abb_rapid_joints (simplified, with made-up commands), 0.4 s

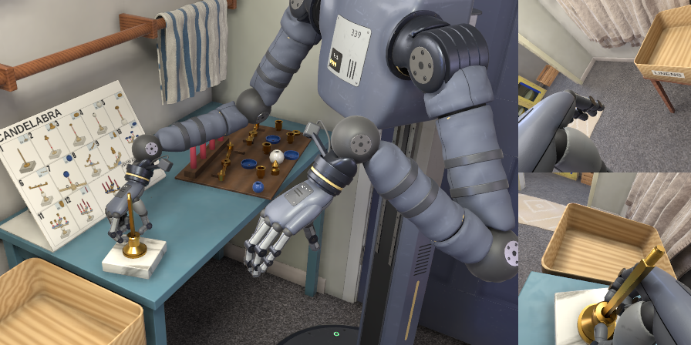R joints 16 21 -19 75 50 -51 -13, 548 -184 66, -10 29 -95, 94 34 0, 17, tips 16 22 106, 18 66 108, 6 44 68, -10 41 60, -21 40 55. L joints -5 35 5 144 29 -98 25, 386 279 312, 0 0 -100, -100 0 0, 96, tips 15 12 123, 21 -106 124, 4 -106 125, -13 -107 122, -28 -104 102. Torso joints 848. Base. Camera 735 935 882, -36 -79 -49, -91 40 3
T_ROB_R: MoveAbsJ [15.8,21.3,-18.6,74.6,50.4,-51.1,-13.1], v10, fine, tool0;
T_ROB_R: g_MoveTo 17.3;
T_ROB_R: Set_thumb [16.4,22.5,106.4];
T_ROB_R: Set_index [17.6,65.6,108.4];
T_ROB_R: Set_middle [5.9,44.0,67.5];
T_ROB_R: Set_ring [-9.6,41.3,60.0];
T_ROB_R: Set_little [-21.1,40.2,54.5];
T_ROB_L: MoveAbsJ [-4.5,34.7,5.3,143.8,29.4,-97.6,24.7], v10, fine, tool0;
T_ROB_L: g_MoveTo 96.0;
T_ROB_L: Set_thumb [15.0,12.0,123.1];
T_ROB_L: Set_index [21.1,-105.7,124.2];
T_ROB_L: Set_middle [4.0,-106.2,125.3];
T_ROB_L: Set_ring [-12.6,-106.9,121.5];
T_ROB_L: Set_little [-28.2,-104.4,102.2];
Set_torso [847.9];
Set_base [0.0,0.0,0.0];

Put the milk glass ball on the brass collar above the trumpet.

T_ROB_R: g_MoveTo 27.2;
T_ROB_R: Set_thumb [15.9,17.5,106.9];
T_ROB_R: Set_index [16.6,75.8,107.8];
T_ROB_R: Set_middle [5.9,44.0,72.3];
T_ROB_R: Set_ring [-9.6,41.3,62.0];
T_ROB_R: Set_little [-21.1,40.2,57.1];
